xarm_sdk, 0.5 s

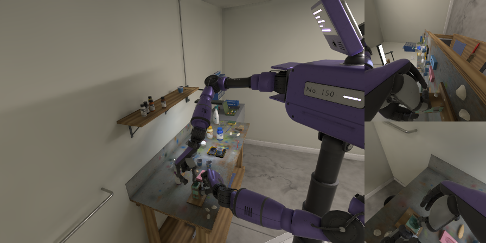R 719 -404 133, -9 40 -91, 80 -51 -30, 39, tips 26 50 218, 42 115 219, 11 115 220, -17 70 116, -37 69 104. L 640 -359 76, 45 -64 -63, 69 69 -21, 0, tips 25 -62 193, 31 -98 198, 11 -79 109, -17 -74 98, -39 -73 89. Camera 1010 557 1015, -26 -88 -40, -94 32 -9
right.set_servo_cartesian([719.0, -404.4, 132.7, -161.5, -16.2, 52.3])
right.set_gripper_position(198)
right.move_thumb(26.2, 49.5, 218.1)
right.move_index(41.8, 114.8, 219.3)
right.move_middle(10.8, 115.0, 219.6)
right.move_ring(-17.1, 70.4, 115.5)
right.move_little(-37.4, 68.6, 104.2)
left.set_servo_cartesian([640.5, -358.7, 76.1, -161.3, 48.6, 149.2])
left.set_gripper_position(0)
left.move_thumb(25.4, -62.5, 193.1)
left.move_index(31.2, -97.8, 197.7)
left.move_middle(11.4, -79.3, 109.2)
left.move_ring(-17.2, -74.4, 98.1)
left.move_little(-38.6, -73.2, 89.0)

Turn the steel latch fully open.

right.set_servo_cartesian([719.5, -404.3, 121.3, -163.2, -16.4, 52.3])
right.set_gripper_position(121)
right.move_thumb(28.3, 55.9, 217.0)
right.move_index(41.9, 114.9, 219.4)
right.move_middle(10.8, 115.1, 219.7)
right.move_ring(-17.2, 70.4, 115.6)
right.move_little(-36.5, 68.9, 104.5)
left.set_servo_cartesian([640.4, -361.2, 69.7, -190.3, 49.5, 127.0])
left.move_thumb(32.4, -75.5, 189.0)
left.move_index(34.3, -82.2, 189.3)
left.move_middle(11.4, -79.4, 109.3)
left.move_ring(-17.4, -74.8, 97.6)
left.move_little(-38.0, -73.1, 89.1)
